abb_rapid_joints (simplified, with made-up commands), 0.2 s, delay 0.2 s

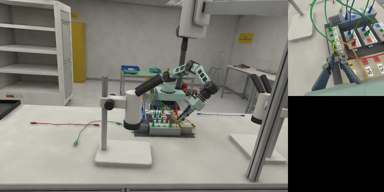R joints -20 60 -25 50 -15 77 100, 685 -55 110, -1 -60 -80, -100 0 1, 15. Torso joints 430. Base. Camera 1757 -419 606, -95 10 -31, 8 99 8
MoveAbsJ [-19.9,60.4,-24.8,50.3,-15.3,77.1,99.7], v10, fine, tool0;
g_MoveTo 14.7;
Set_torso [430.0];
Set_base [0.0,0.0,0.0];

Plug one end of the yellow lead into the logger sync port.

MoveAbsJ [-19.5,62.1,-24.5,48.2,-15.0,77.8,99.6], v50, fine, tool0;
g_MoveTo 0.5;
Set_base [0.0,-0.1,0.0];
